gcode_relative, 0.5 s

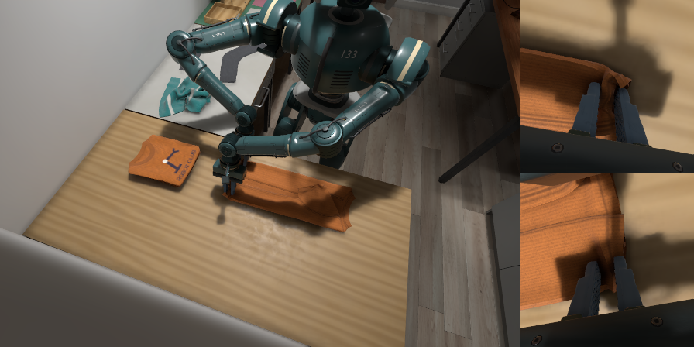R 373 -160 798, 32 7 -95, 22 -98 0, 17. L 501 -132 798, 29 8 -95, 22 -98 -2, 18. Base. Camera 816 183 1673, -43 -25 -87, -52 86 1

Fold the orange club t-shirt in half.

T1 G91 G1 X-0.5 Y3.1 Z0.4 A0.0 B0.1 C-0.2 S9.3
T2 G91 G1 X-0.9 Y3.6 Z0.0 A0.0 B-0.3 C-0.1 S9.3
